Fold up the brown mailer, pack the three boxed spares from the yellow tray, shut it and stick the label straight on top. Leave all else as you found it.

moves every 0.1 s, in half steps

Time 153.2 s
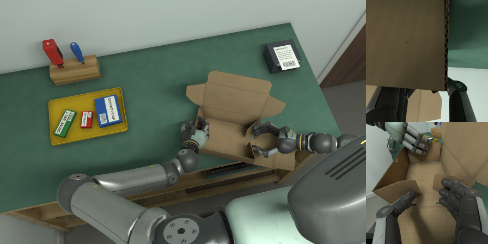C566 R569787360411541520522500598047t500468644i523538647m500533646r477533646e678721296 L513780374518557580402502521007t500514645i523484645m500489647r477494646e433705291

Rt500499500m500501500r500501500
Rt500495501i500500499m500503500r500503500
Rt500494501i500501500
R484500502t500494501i500502500m500503500r500503500
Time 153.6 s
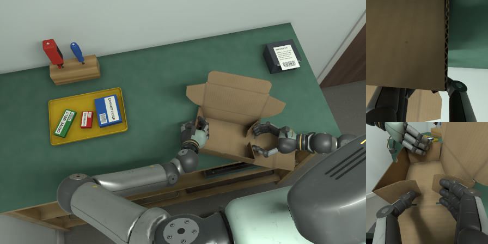C566 R569787360411541520522500598049t500468644i523534646m500534646r477534646e678721296 L513780374518557580402502521007t500514645i523484645m500489647r477494646e433705291

R457500509t500495501i500503501
R437498512t500496500m500502500r500502500e465530520
R431496513t500497500e461530522
R447498510t500497500
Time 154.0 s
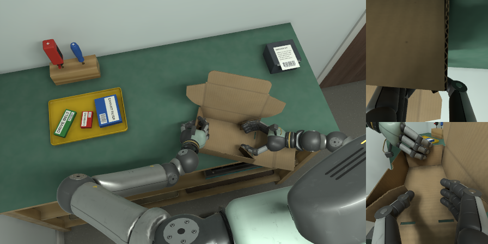C566 R558787362411540520522500598055t500463645i523536647m500536646r477536646e671727300 L513780374518557580402502521007t500514645i523484645m500489647r477494646e433705291

R476500504m500501501r500501500
R519498493i500501500
R566494484
R592488478500500498500t500498500i500502500m500502500r500502500
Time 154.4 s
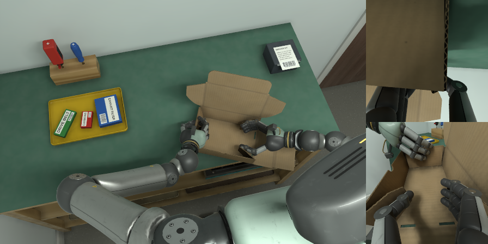C566 R561787362411541520522500598057t500462645i523537647m500537647r477537646e674725298 L513780374518557580402502521007t500514645i523484645m500489647r477494646e433705291

R594480478499500494500t500495500i500505500m500504500r500505500
R576464478496500486500t500492500i500508500m500507500r500508500
R550444482494500475500t500491500i500508500m500508500r500508500
R517438491493500467500r500505500
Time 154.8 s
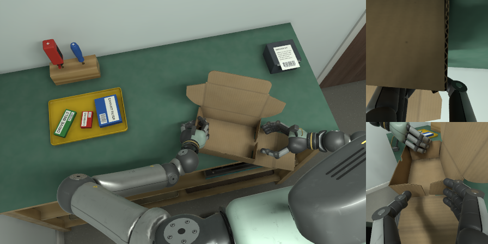C566 R578779357416551519522500598070t500456645i523544647m500543647r477544646e687709296 L513780374518557580402502520007t500514645i523484645m500489647r477494646e433705291

R484444504491500465500m500503500
R473462510494498473500
R485482506
hold
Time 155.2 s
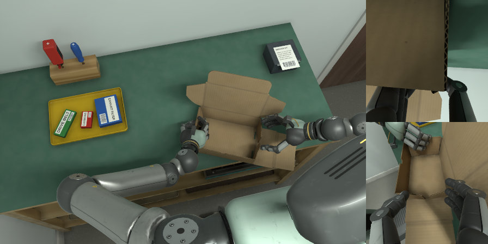C566 R575771359427566516521499598076t500452645i523546647m500546647r477546646e687707304 L513780374518557580402502521007t500514645i523484645m500489647r477494646e433705291

Lt500492497r500506498
hold
R498502500
R492506501
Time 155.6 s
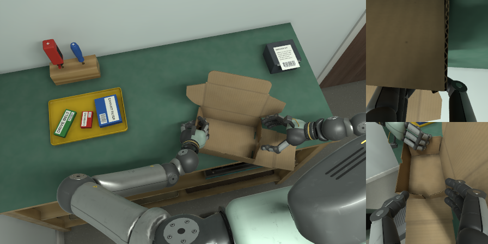C566 R575771359427567516521500598076t500452645i523546647m500546647r477546646e687707304 L513780374518557580402502521007t500514645i523484645m500489647r477494646e433705291

R490510502
R490510503
R492510501
R496510501
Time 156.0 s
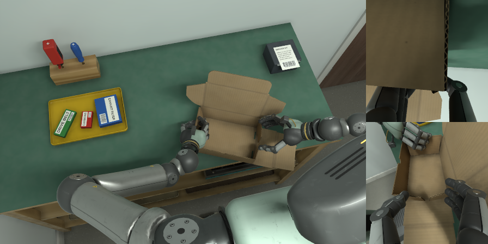C566 R573774359427567516521500598076t500452645i523546647m500546647r477546646e685710304 L513780374518557580402502521007t500514645i523484645m500489647r477494646e433705291

R498510500
R498510500
R498510498
R500510498
